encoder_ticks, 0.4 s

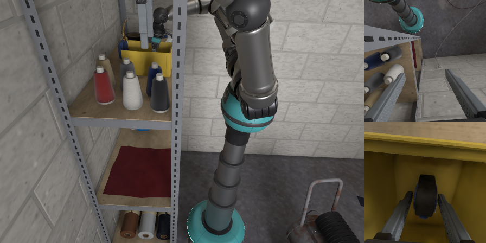R joints -21 125 21 104 -66 68 -154, 410 -335 610, 21 -2 -98, 2 100 -2, 50. L joints 164 17 -145 58 -25 115 -160, 344 179 895, 0 0 -100, 0 100 0, 80. Torso joints 442. Camera 246 769 1079, 0 -80 -61, -100 -3 4
1804,3469,2282,3226,1301,2825,299,50,3912,2238,394,2708,1762,3358,228,80,442

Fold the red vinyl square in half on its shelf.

1851,3477,2294,3214,1332,2882,286,50,3973,2317,468,2793,1669,3329,254,80,442
